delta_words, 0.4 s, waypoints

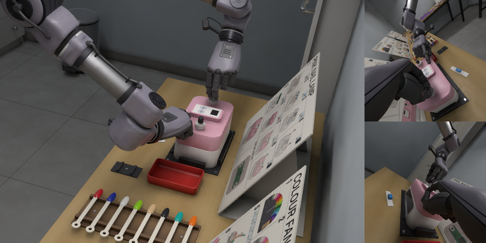R 52 686 1018, 32 86 39, 55 -51 67, 0, tips 32 78 95, 27 111 121, 5 41 64, -11 37 59, -27 36 54. L 146 625 1161, 0 100 0, 29 0 96, 5, tips 15 -37 124, 21 -56 125, 5 -57 126, -11 -40 62, -27 -38 56. Base. Camera 759, 5 53 85, 100 -10 0

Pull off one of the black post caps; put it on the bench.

R left 2 down 5 near 1 tipnear 1 tipleft 1t500501500i499485504m500500500r500500500l500500500 L up 18 close 5t503476489i499511496m500514493r500499496l500499497 B500500500
